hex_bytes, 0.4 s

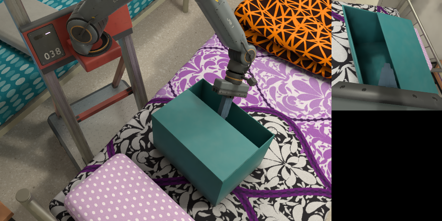R 197 1054 692, -25 78 -58, -88 -43 -21, 0. Camera 1242, 0 81 58, 100 0 0

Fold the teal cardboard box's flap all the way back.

87887777183983181FFF4
